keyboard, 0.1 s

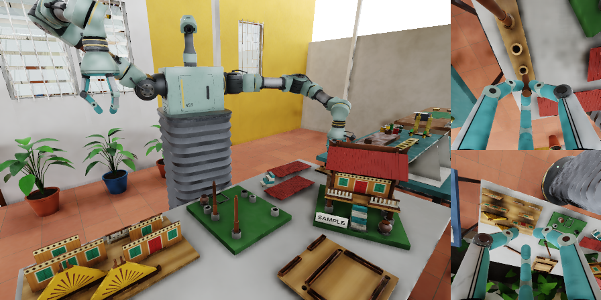R -342 89 645, 0 100 0, 90 0 43, 29, tips 0 -23 147, 20 11 147, -20 11 147. L 557 414 1076, 0 100 0, -61 0 -79, 11, tips 0 14 146, 11 -6 146, -12 -7 146. Base. Camera 530, -1 33 94, 100 2 0

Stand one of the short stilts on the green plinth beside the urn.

L> a18 r6 s10 x11
